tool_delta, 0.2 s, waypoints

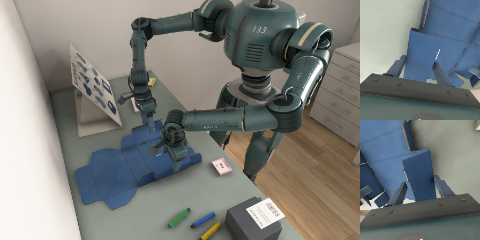R -132 689 816, 10 98 -17, -45 20 87, 70. L -34 691 630, -10 98 19, -45 -21 87, 70. Base. Camera 770, 0 63 78, 100 0 0

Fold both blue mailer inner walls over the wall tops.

R501515490492500500499 L501485491508500500499 B500500500
